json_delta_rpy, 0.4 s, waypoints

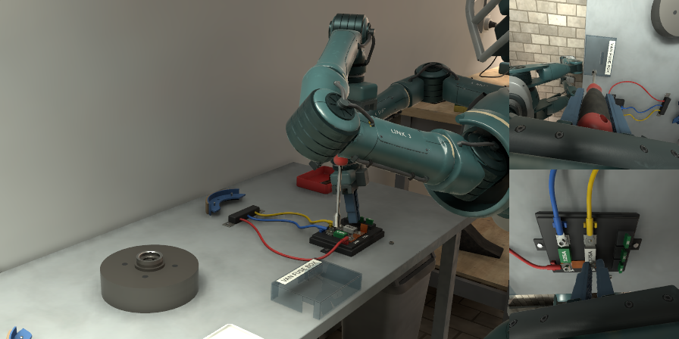R 397 -4 61, -21 -5 -98, 25 -97 -1, 9. L 291 244 311, 0 0 -100, 99 -12 0, 34. Base. Camera -339 1278 652, 60 -74 -31, -77 -64 2

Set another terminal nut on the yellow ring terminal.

{"right": {"position": {"x": 29.9, "y": 3.6, "z": -7.0}, "rotation": {"roll": 0.1, "pitch": -0.4, "yaw": 0.0}, "grip": 0.00}, "left": {"position": {"x": -0.4, "y": -0.1, "z": 0.6}, "grip": 0.00}, "base": {"forward": -0.1, "left": 0.0, "turn_left": 0.0}}
